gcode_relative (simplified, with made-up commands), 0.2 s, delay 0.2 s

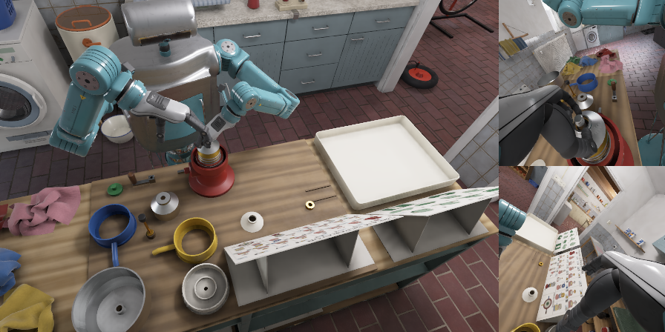R 558 -121 1274, 11 13 -99, 64 75 17, 96, tips 15 -12 123, 21 106 124, 4 106 125. L 378 5 1029, -34 -10 -94, -36 93 3, 18, tips 17 -24 107, 17 -69 108, 7 -45 62. Base. Camera 1018 -246 1767, -51 35 -79, 52 85 4

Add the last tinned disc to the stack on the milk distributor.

T2 G91 G1 X-0.3 Y0.1 Z-0.9 A0.0 B0.0 C0.0 S2.9
